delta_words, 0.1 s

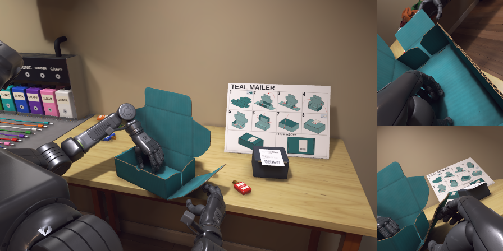R 13 543 711, -48 27 84, 73 -41 55, 45, tips 16 21 124, 20 80 126, 4 83 125, -13 84 122, -27 85 109. L -165 590 950, 1 100 0, -82 1 57, 42, tips 15 -18 124, 20 -75 125, 4 -75 125, -13 -76 122, -27 -77 109. Base. Camera 608, -1 40 92, 100 2 0

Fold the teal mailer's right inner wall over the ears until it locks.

R left 1 up 12 away 13 tipaway 4 ccw 3 tipright 13 open 12t499489500i501503500m500499500r500499500l500500500 L left 1 down 10 tipnear 1 close 1t500498500i501500500r500500500l500500500 B500500500
